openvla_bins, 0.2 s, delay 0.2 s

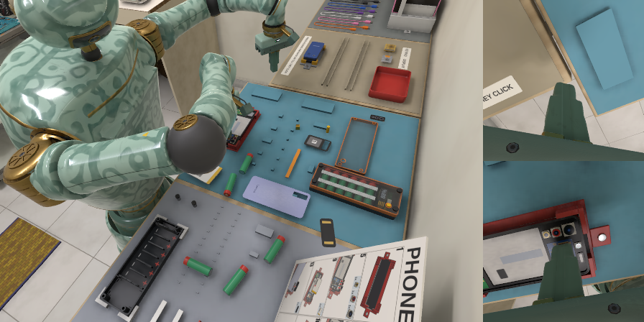R -41 -82 818, 8 62 78, -44 72 -53, 0. L 110 -318 945, 9 62 78, -91 37 -19, 0. Base. Camera 610, -9 -63 -77

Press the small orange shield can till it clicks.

129 130 131 128 128 128 0 128 128 128 128 128 128 0 128 128 128
